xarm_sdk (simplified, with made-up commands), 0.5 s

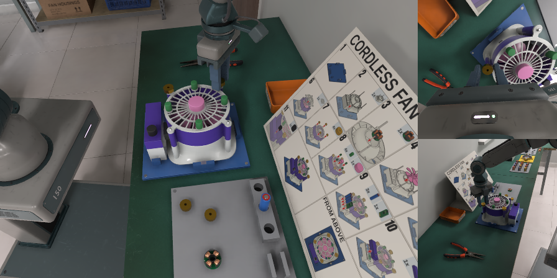R 559 171 124, 0 -1 -100, -38 -92 1, 31. Camera 605 -335 542, -10 61 -78, 99 10 -5
arm.set_servo_cartesian([559.2, 171.0, 124.1, 179.7, -0.3, -22.3])
arm.set_gripper_position(241)

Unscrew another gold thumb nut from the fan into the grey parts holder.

arm.set_servo_cartesian([559.2, 171.3, 124.3, 180.1, -0.4, -91.0])
